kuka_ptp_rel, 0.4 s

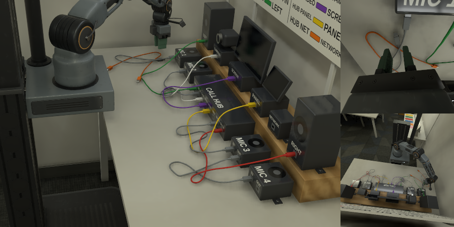R joints -47 66 56 0 58 36, 470 443 82, 0 0 -100, 20 -98 0, 28. Torso joints 541. Base. Camera -4 -1450 889, 23 82 -51, 97 -25 4

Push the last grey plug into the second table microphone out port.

PTP_REL {A1 1.01, A2 9.10, A3 -12.91, A4 -0.38, A5 4.39, A6 -2.71}
GRIP(20.8)
